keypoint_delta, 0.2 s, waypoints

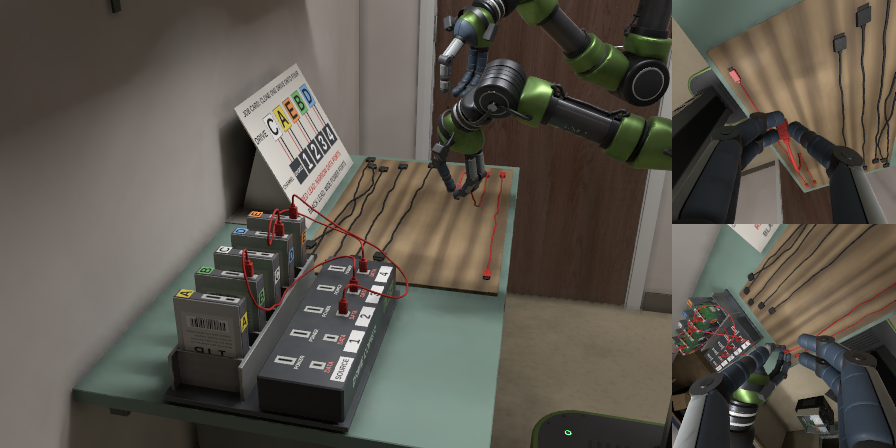R 222 367 1390, -33 93 -19, 71 37 60, 32, tips 0 -25 145, 12 23 147, -12 23 147. L 219 526 1274, 3 98 20, -73 -11 67, 6, tips 0 13 146, 12 -8 147, -12 -11 147. Base. Camera 690, -1 43 90, 100 2 0

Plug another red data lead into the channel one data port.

R500499499496499498502503503t500500500i500501500m500500500 L481468516512477556502483564t500496498i500500500m500508497 B500500500
